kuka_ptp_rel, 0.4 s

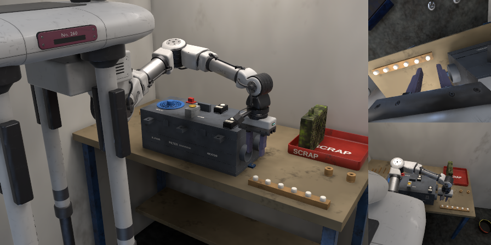R joints -15 105 94 115 -102 -80 -98, 573 -298 113, 0 0 -100, -1 100 0, 35. Torso joints 634. Base. Camera -447 -881 670, 70 61 -37, 65 -76 -2

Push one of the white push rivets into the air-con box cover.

PTP_REL {A1 2.23, A2 -2.85, A3 5.28, A4 -0.53, A5 4.39, A6 3.17, A7 -3.69}
